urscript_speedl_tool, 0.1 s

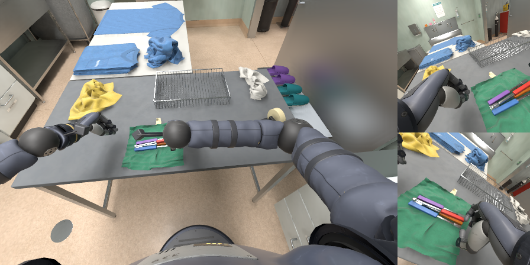R -97 539 345, -10 100 -1, -8 0 100, 11, tips 18 28 106, 18 66 108, 7 44 74, -10 40 66, -21 39 59. L -318 499 367, 35 91 22, 10 20 -97, 0, tips 14 -43 123, 22 -52 126, 4 -50 125, -13 -51 122, -27 -53 109. Base. Head -6 54. Camera 1437, 0 81 58, 100 0 0

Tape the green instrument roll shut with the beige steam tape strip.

speedl(in_tool([-0.050, -0.023, -0.028, 0.00, 0.06, -0.06]), a=5) # right
rq_move(224) # right
set_thumb([0.000, 0.000, 0.000]) # right
set_index([0.000, 0.000, 0.000]) # right
set_middle([0.000, 0.000, 0.000]) # right
set_ring([0.000, 0.000, 0.000]) # right
set_little([0.000, 0.000, 0.000]) # right
speedl(in_tool([0.000, 0.000, 0.000, 0.00, 0.00, 0.00]), a=5) # left
rq_move(255) # left
set_thumb([0.000, 0.000, 0.000]) # left
set_index([0.000, 0.000, 0.000]) # left
set_middle([0.000, 0.000, 0.000]) # left
set_ring([0.000, 0.000, 0.000]) # left
set_little([0.000, 0.000, 0.000]) # left
set_base([0.000, 0.000, 0.00])
set_head([0.00, 0.00])
